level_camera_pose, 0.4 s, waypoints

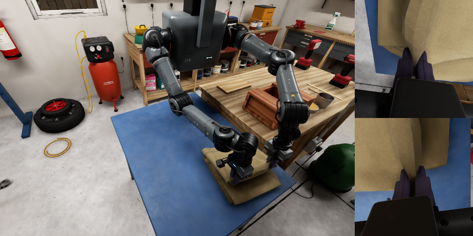R 268 651 349, 4 99 -9, 39 -10 -91, 10. L 459 650 429, 4 99 -9, -39 10 92, 9. Base. Camera 747, 3 66 75, 100 -4 0
R567663337504599491539490409010 L615662357504599491461510592009 B500500500

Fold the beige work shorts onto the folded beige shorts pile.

R569666334503600492539491408006 L616666354503600492461509592005
